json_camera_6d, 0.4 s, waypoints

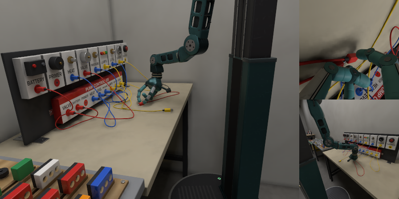R -32 13 1156, -49 84 -23, -56 -51 -65, 33, tips 0 27 114, 21 12 152, -20 12 152. Base. Camera 372, -5 -95 -30
{"arm": {"position": [-0.032, 0.013, 1.156], "rotation": [0.663, 0.189, -0.724, -0.563, -0.513, -0.649], "gripper": 0.033, "thumb": [0.000, 0.027, 0.114], "index": [0.021, 0.012, 0.152], "middle": [-0.020, 0.012, 0.152]}, "base": [0.000, 0.000, 0.000]}

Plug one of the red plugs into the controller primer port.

{"arm": {"position": [-0.032, 0.018, 1.157], "rotation": [0.663, 0.199, -0.722, -0.562, -0.504, -0.656], "gripper": 0.033, "thumb": [0.000, 0.027, 0.113], "index": [0.021, 0.012, 0.152], "middle": [-0.020, 0.011, 0.152]}, "base": [0.000, 0.000, -0.001]}
